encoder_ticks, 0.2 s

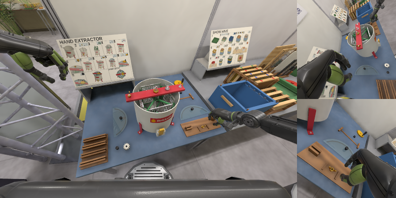R joints 76 86 -112 105 76 -20 3, 398 -416 809, -1 -2 -100, 93 36 -2, 13, tips 15 27 125, 15 66 126, 6 44 75, -10 40 66, -22 40 59. L joints 111 80 -72 113 117 -87 -8, 358 297 1194, 0 0 -100, -64 77 1, 15, tips 15 -32 124, 23 -62 125, 6 -62 125, -10 -40 66, -22 -39 60. Torso joints 431. Base. Camera 98 -1 1395, 64 0 -77, 0 -100 0
2913,3031,779,3237,2909,1821,2084,13,15,27,125,15,66,126,6,44,75,-10,40,66,-22,40,59,3312,2956,1231,3334,3382,1055,1955,15,15,-32,124,23,-62,125,6,-62,125,-10,-40,66,-22,-39,60,431,0,0,2048

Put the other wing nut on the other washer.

2938,2968,658,3178,2816,1920,2191,14,15,27,125,15,66,126,6,44,75,-10,40,65,-22,40,59,3312,2956,1231,3333,3382,1055,1955,15,15,-32,124,23,-62,125,6,-63,125,-10,-40,66,-21,-38,59,431,0,0,2048
